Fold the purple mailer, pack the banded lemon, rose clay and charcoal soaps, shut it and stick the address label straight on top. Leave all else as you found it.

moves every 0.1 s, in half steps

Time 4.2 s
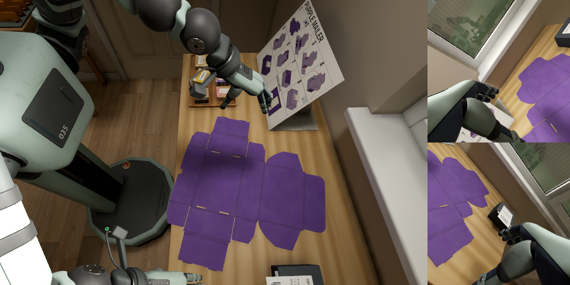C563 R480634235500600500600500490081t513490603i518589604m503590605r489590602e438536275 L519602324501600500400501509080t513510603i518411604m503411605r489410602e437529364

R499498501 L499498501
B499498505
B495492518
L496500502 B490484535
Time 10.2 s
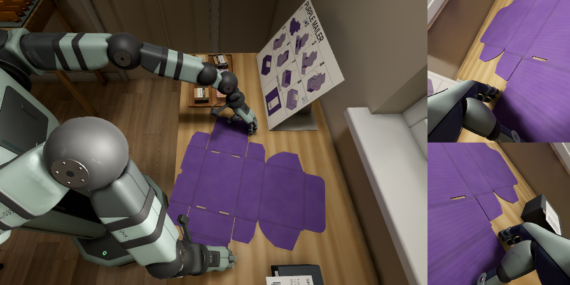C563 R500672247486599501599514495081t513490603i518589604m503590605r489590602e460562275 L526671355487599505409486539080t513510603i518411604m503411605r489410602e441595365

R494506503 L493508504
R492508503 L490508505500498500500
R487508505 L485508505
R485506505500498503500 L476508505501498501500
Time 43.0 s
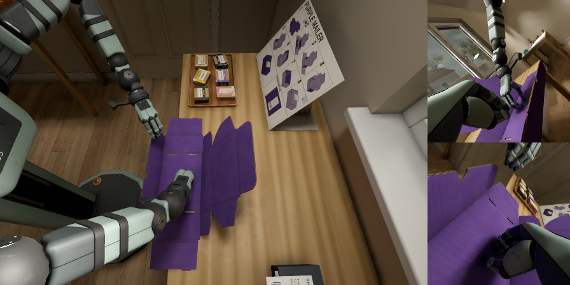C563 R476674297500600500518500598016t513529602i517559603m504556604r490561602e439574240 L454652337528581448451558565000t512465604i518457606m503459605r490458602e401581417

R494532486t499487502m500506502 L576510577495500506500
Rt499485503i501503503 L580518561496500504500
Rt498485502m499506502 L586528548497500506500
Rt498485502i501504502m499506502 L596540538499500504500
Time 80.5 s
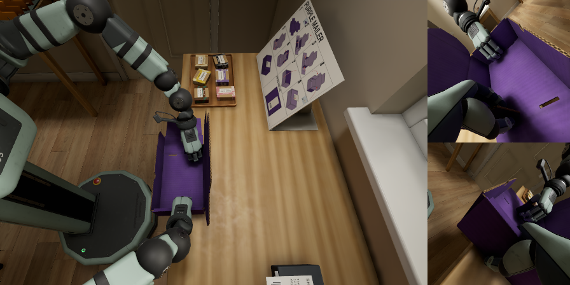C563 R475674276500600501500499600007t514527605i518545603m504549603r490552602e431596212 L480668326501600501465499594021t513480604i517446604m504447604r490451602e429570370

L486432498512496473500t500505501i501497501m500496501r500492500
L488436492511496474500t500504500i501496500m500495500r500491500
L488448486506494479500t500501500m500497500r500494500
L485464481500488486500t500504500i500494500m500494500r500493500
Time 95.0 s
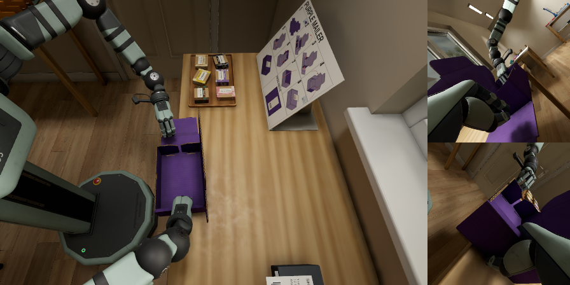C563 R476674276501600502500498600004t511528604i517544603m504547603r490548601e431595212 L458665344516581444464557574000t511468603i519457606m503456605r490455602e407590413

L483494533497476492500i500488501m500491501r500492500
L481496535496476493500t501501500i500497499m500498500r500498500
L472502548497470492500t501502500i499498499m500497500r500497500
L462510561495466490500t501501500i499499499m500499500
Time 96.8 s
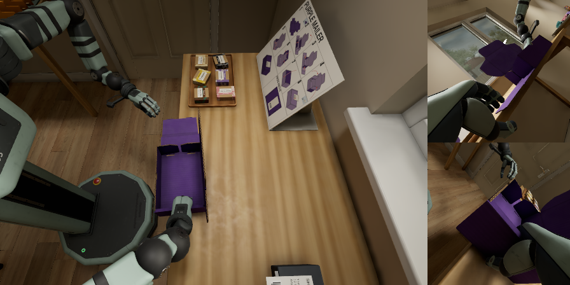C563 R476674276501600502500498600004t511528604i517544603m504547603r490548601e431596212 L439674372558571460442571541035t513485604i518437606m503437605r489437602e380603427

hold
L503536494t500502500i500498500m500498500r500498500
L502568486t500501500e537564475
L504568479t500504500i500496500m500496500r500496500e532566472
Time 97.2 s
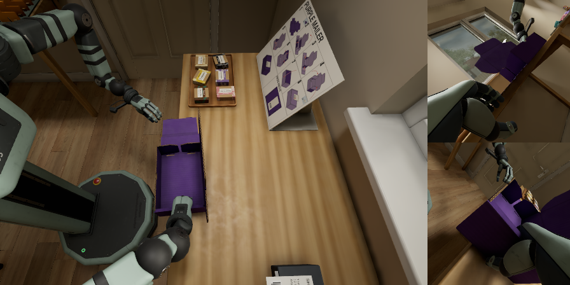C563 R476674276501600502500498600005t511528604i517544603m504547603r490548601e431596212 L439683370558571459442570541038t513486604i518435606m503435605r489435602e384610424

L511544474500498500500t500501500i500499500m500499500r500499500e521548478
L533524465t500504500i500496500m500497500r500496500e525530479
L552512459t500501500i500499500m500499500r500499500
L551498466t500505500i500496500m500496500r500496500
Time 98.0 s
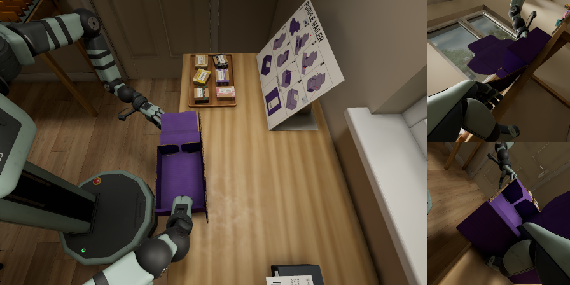C563 R476674276501600502500498600005t511528604i517544603m504547603r490548601e431595212 L451678361557571458443571542049t512491604i518430606m504429605r489429602e391611420

L522438494500530500500t500502500i499499500m500497500r500499500
L526442486500536500500t500505500i499496500m500493499r500496500
L528444479500536500500t500502500i500499500m499496499r500498500
L529448469500534500500t500505500i500495500m499493499r500495500
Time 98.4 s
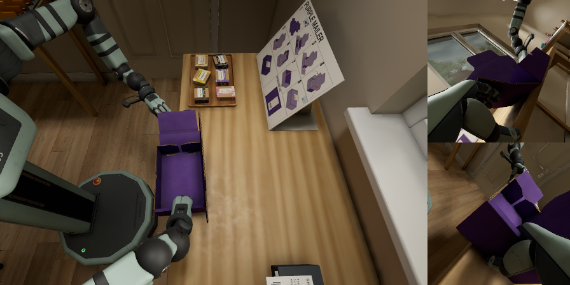C563 R476674276501600502500498600005t511528604i517544603m504547603r490548601e431596212 L456666357545570446455571555057t512495604i518426606m503424605r489426602e392600422

L529454461500532500500t500502500i500498500m500496500r500498500
R493530496 L530460454500530500500t500505500i500495500m500493500r500495500
L532466448497530500500t500507500i500493500m500490500r500493500
L535476448496528499500i500492499m500490499r500493500
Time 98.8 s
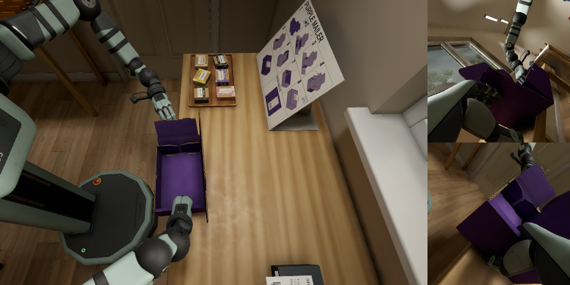C563 R476674276501600502500498600005t511528604i517544603m504547603r490548601e431596212 L462658347532570436468572562071t512502605i518421606m503415605r489419602e400595418

L535482448496528499500i500492499m500498500
L530484451496528499500i500494499m500503501
L523484450496526499500t500499500i500499500r500501500
L517492447500522500500m500501500
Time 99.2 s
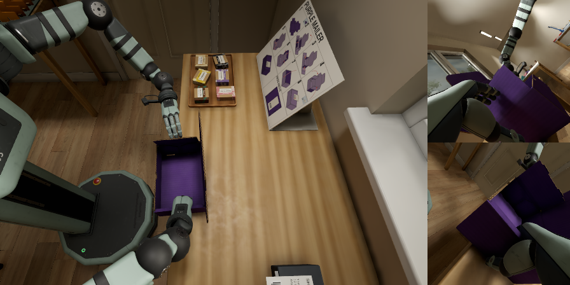C563 R476674276501600502500498600005t511528604i517544603m504547603r490548601e431595212 L467654336520567429482574565074t512503605i517418606m503416605r489417602e410597410

L514498447506520500500t501492501i500504501m500502500r500503500
L509504459513514501500t501479501i500510501m500506500
L505508472519510504500t502466498i500518501m500510501
L504510481520506505500t502468495i500519500m500511500e515474487
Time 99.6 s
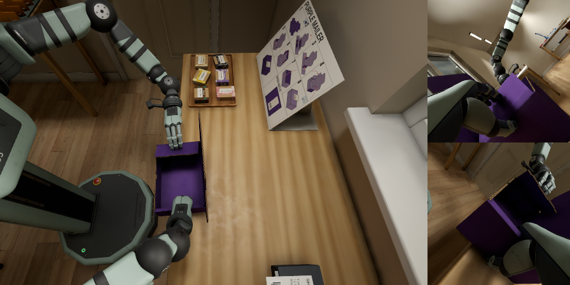C563 R476674276501600502500498600004t511528604i517544603m504547603r490548601e431595212 L468655329511574434487567573043t513481605i517428607m503423606r489419602e416595404

L505512483523506505500t501483495i500515498m500511499r500503500
L504512479527506503500t499517499i501496498m500502499r500507500
L505514474534508505500t499512500i501501498m500508500r500515500
L506518476536506506500t498514500i501496499m500502500r500509500
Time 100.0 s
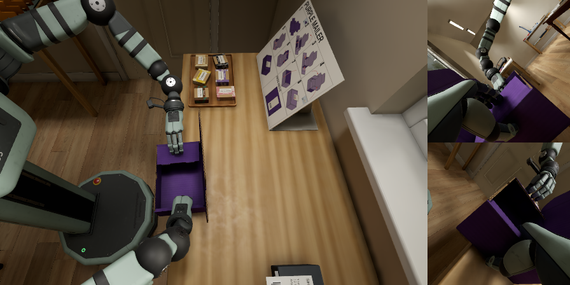C563 R476674276501600502500498600005t511528604i517544603m504546603r490548601e431595212 L469657326506586450490550586045t513490604i518433605m503432605r489430602e420586399

L507518484534502505500t499510499i500497499m500501500r500503500
L508516491530500503500t499509499i500494500m500494500r500496500
L508514494527498503500t500505500i500496501
L507510498517498502500t501498501m500495501
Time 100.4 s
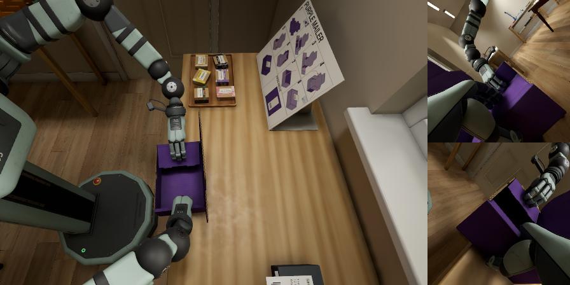C563 R476674276501600502500498600005t511528604i517544603m504547603r490548601e431595212 L470660324504595469488532594059t512500604i518428605m503427605r489428602e424578391

Lt501495501
L501502501t500495501
Lt500497500
Lt500498500i499501500m500501500
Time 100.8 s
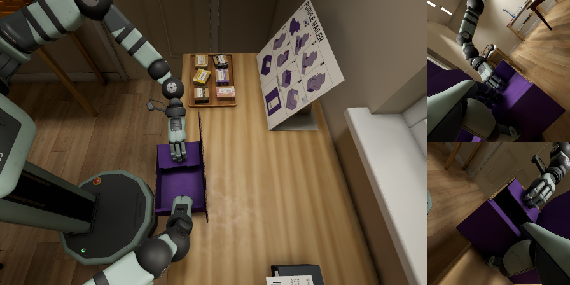C563 R476674276501600502500498600005t511528604i517544603m504547603r490548601e431595212 L470661325504595470488530594055t513494605i518427606m503425606r489428602e424577390

L501502499504500501500i499499500m500499500r500502500
L500506497514496502500t500499500i499500500m500500499r500503500
L498508496527494503500t500493500i500504500m500502500r500503500
L498512496534498505500m500503500
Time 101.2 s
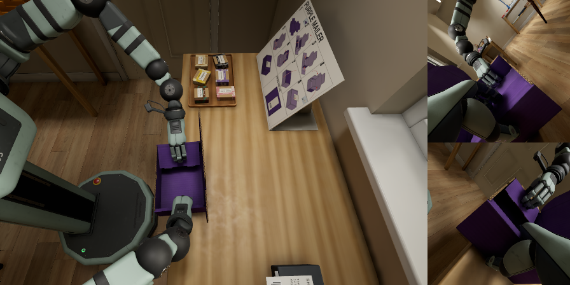C563 R476674276501600502500498600005t511528604i517544603m504547603r490548601e431595212 L470662325503598482485518597052t512492605i517428605m503426605r489430602e425573386

L503516497536504506500t500493500m500503500r500502500
L504522501534510505500t501494500i500504500m500504500r500503500
L504528504530510503500t501494500i500504500m500504500r500503500
L506530503521506504500t500494499i500504500r500504500
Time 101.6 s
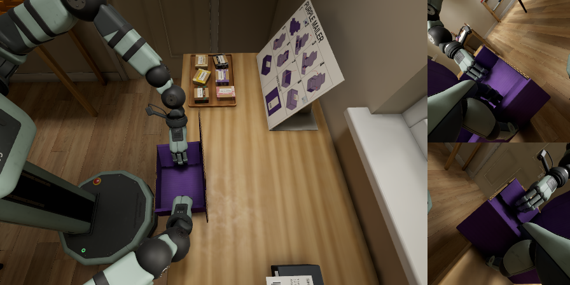C563 R476674276501600502500498600005t511528604i517544603m504547603r490548601e431595212 L471666325500600505490495599043t513487605i517432605m503430605r489433602e427568374

L506528505513502501500t500494499i500505500m500503500r500504500
L504520507t500494499i500505500m500504500r500504500
L503510508499500501500t500493499i500506499r500504500
L502504510493500502500t500492499i500506499m500504499r500504500
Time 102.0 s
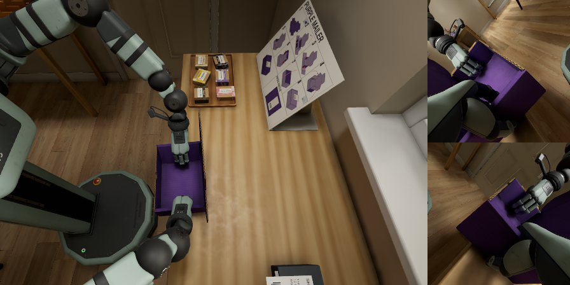C563 R476674276501600502500498600005t511528604i517544603m504547603r490548601e431595212 L471669327499600507491493599034t513482604i518436605m503434605r489437602e429570372

L502500510490500499500t500491499i500507499m500504499r500502499
L500498508489500498500t500492498i500507499m500504499r500503499
L500496508487500499500t500492499i500508499m500504500r500503499
L500496508487500499500t500491498i500509499m500504500r500501500
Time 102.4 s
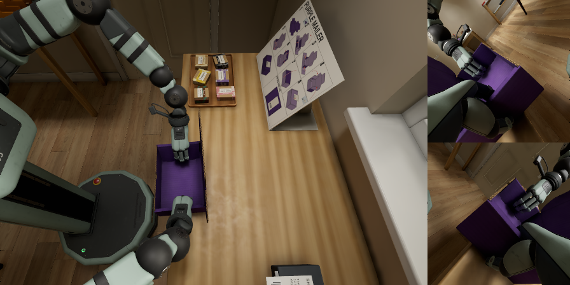C563 R476674276501600502500498600005t511528604i517544603m504547603r490548601e431595212 L471669328500600499491501600024t513476603i518440605m504439604r489440602e428571376

L500496508490500499500t500491498i500509498m500504500r500501500
L500496508494500500500t500490497i499511497m500505499r500502500
L500496508497500500500t500489497i499512497m500506499
L500496508t500489497i499513497
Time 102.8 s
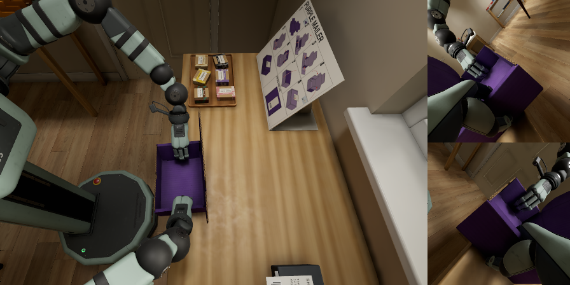C563 R476674276501600503500497600005t511528604i517544603m504547603r490548601e431595212 L471668329500600495491505599020t513473603i517441605m503440605r489440602e427573379

L499496510t500488496i500514496m500507498r500503500
Lt500487496i500515496m500508498
Lt501487496i500516496r501504499
L502500510t501486495i499517495m500509497r501504499
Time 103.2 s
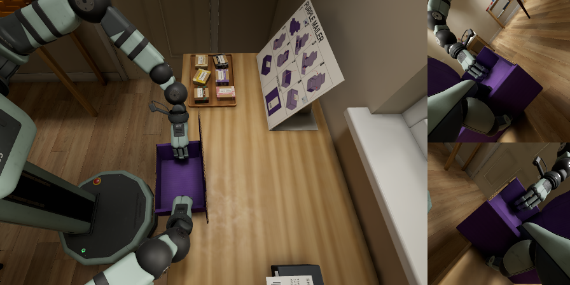C563 R476674276501600503500497600005t511528604i517544603m504547603r490548601e431595212 L471668329500600495491505599019t513472603i518441605m503440605r489441602e427572380

Lt501485495
Lt501484494i499518495r500504499
Lt501483494m501509497
Lt501482493i500519494m501510497r500504499
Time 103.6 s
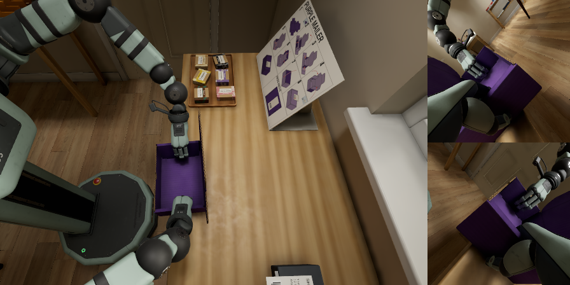C563 R476674276501600503500497600005t511528604i517544603m504547603r490548601e431595212 L471668329500600495491505599014t513470603i517444605m503443604r489443602e427572380

Lt501481492i500519493m501510497r500504499
Lt501481492i500519493m500510497
Lt502480491r500503499
Lt502481491i500516494m500507497r500502500
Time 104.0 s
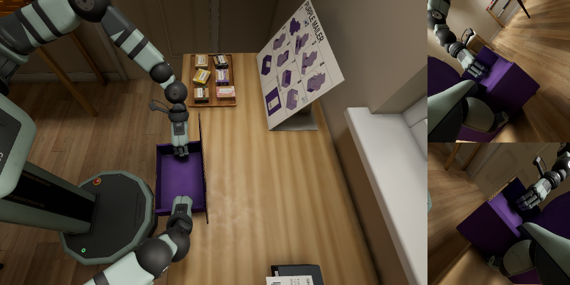C563 R476674276501600502500498600005t511528604i517544603m504547603r490548601e431595212 L471668330500600495491505599004t513466602i517449604m503449603r489447601e427572380

Lt502480491i500516494m500507498
L501496499t502479490i500517493r500501500
L501494499t502478489i499518493m501508497r500502500
Lt502476487i498519492m501509496
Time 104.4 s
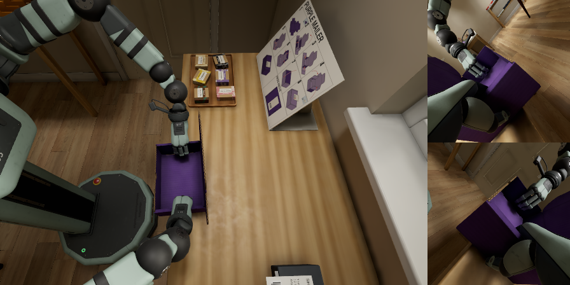C563 R476674276501600502500498600005t511528604i517544603m504547603r490548601e431595212 L471667330500600495491505599003t513466602i518450604m504449604r489448601e427572380

Lt502474486i498520491m501510496r500502500
Lt503473485i500521490r501503500
Lt504472484m500510495
Lt504471483i501522489m500511495r500503499
L501500501t504470482r500504499
R493524496 L501504501
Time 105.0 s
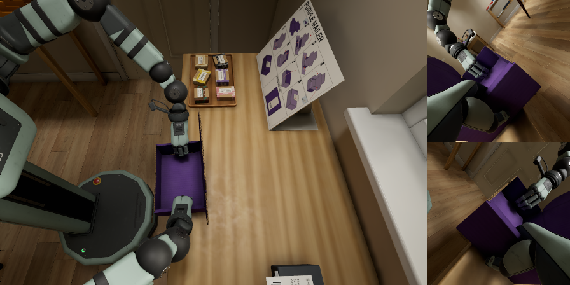C563 R476674276501600502500498600005t511528604i517544603m504547603r490548601e431595212 L471667330500600495491505599003t513466603i518451604m504450604r490450601e427572380

R493514496 L501510501
R493508496 L501510501
R491508497 L499504501
hold
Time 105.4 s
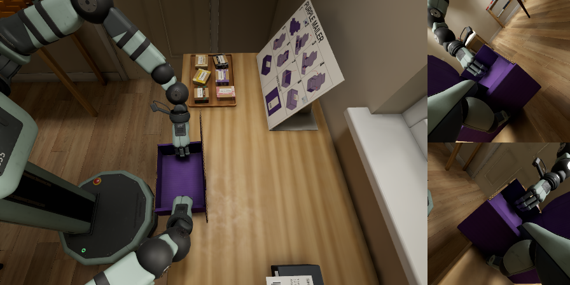C563 R476674276501600502500498600004t512529604i517545604m503548603r490548601e431595212 L472669330500600495491505599003t513467603i518451604m504451604r490450601e427573380

hold
hold
Lt504469482i499521490r500504498
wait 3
L496498502
hold
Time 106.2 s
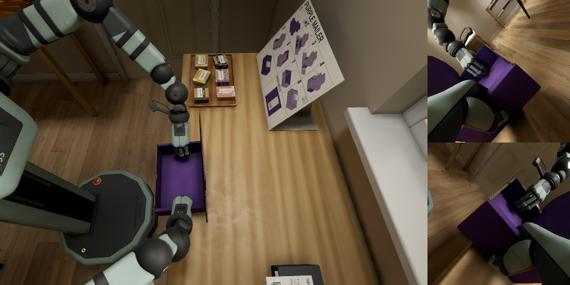C563 R476674276501600502500498600004t511530604i517545604m503548603r490549601e431595212 L471669330500600495491505599003t512467603i516451605m504451604r489450601e427572380

hold
hold
B502503499
B509511497
B519522494
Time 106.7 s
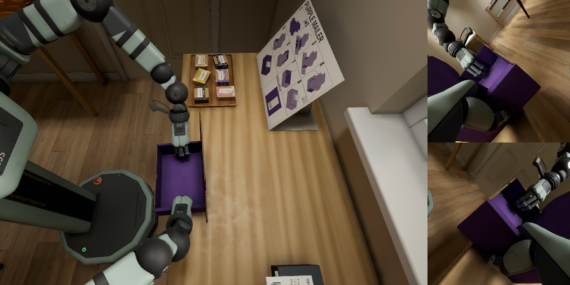C563 R476674276501600502500498600004t512530604i517545604m503548603r490549601e432595213 L472668331500600495492505600003t512467603i516451605m504451604r489450601e428572382

B528533492
Lt505470483r501505498 B535541490
B538545489
Rt502522490i500490495m500497498 B538545488
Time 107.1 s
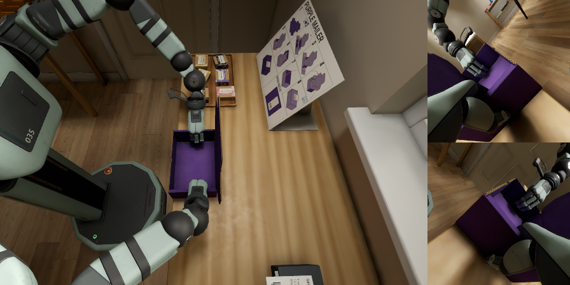C563 R488674291501600501503499600004t512530604i517546604m503548603r490548601e442595228 L486669345500600495494505600003t512467603i516452605m505451604r490450601e443573396

B536543489
B531537490
B524529493
R496508496 B515517496
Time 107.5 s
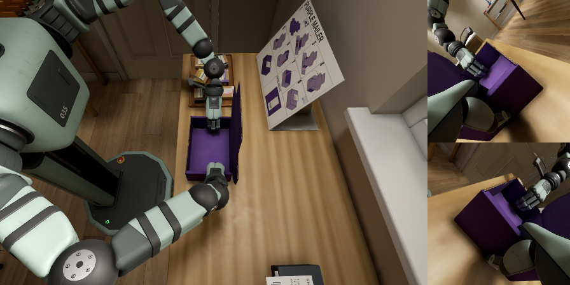C563 R500674304500600501506499600004t512530604i517546603m503548603r490548601e452595242 L500669358500600495497505600003t512467603i516452605m505451604r490450601e458572410

hold
Ri500488495m500497499
hold
hold
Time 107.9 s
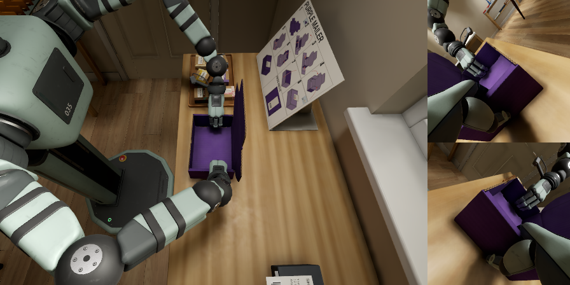C563 R501674304501600502506498600004t512531604i519547604m503548603r490549601e453595243 L500668359500600495497505600003t512468603i516452604m505451604r490450601e460572412

hold
hold
hold
hold
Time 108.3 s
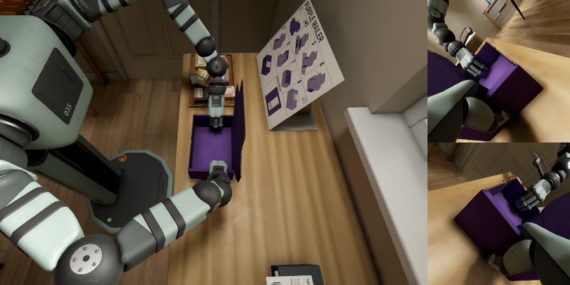C563 R501674304501600501506498600004t513530604i519546604m503548603r490548601e453595243 L501669359500600495498505600003t512468603i516452604m505451604r490450601e460572411

R499498501500500500500 L499500501500500500500
Rt500521491
R499500501
R497500500 L497498500
Ri497487494
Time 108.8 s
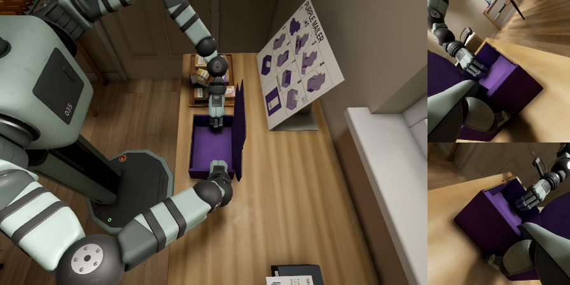C563 R502674304501600502507498600004t512530604i519546604m503548603r490548601e453595243 L501669359500600495498505600003t512468603i516452604m505451604r490450601e460572412

Rt500518493i498488495
Rt500508497i500495498m500499499r500499500
Rt501500500i503500500m500501500r500501500
Rt501500500i501501500
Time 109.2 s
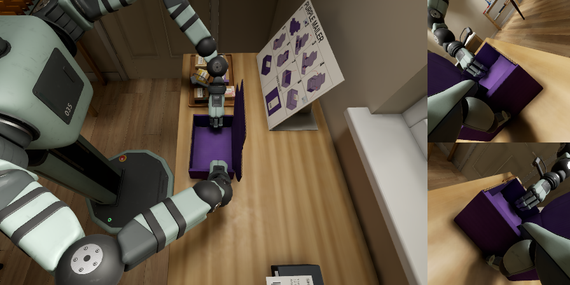C563 R502674304501600502506498600006t512529604i519547604m503548603r490549601e453595243 L501669359500600495498505600003t512468603i516452604m505451604r490450601e460572411

Rt500499500i501501500m500501500r500501500
Ri500501500m500501500r500501500
Rt500498499i500503500m500502500r500503500
Rt500494500i500507501m500506501r500506500
Ri500509501
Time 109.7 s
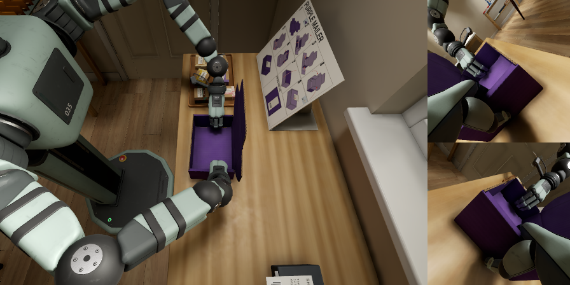C563 R502674304501600501506498600015t513525604i519551604m503553604r490554601e453595243 L501669359500600495498505600003t512468603i516452604m505451604r490450601e460572411

Ri499510501m500504501r500504501
Ri499509501m500502501 Lt506469483i501519490m499511494r500506497
Ri498508501
Rr500501500
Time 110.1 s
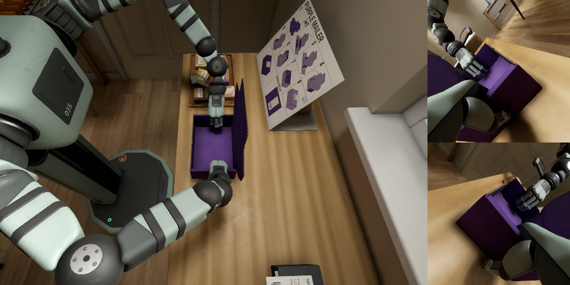C563 R502674304501600502506498600023t512522604i517559605m503556605r490556602e453595243 L501669359500600495498505600003t512468603i516453604m502452604r489451600e460572411

Lm501508495r501505498
Rm500501500
R496500502i500502501r500501500
R486480500497498500500i500501501
